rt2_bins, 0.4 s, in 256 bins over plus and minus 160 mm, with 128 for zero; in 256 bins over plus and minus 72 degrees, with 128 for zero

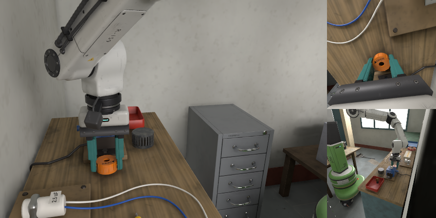R 779 -32 803, 0 0 -100, 100 -4 0, 43. Camera 789 489 1100, -23 -92 -32, -97 24 2

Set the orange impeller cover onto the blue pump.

0 128 120 168 128 129 159 156
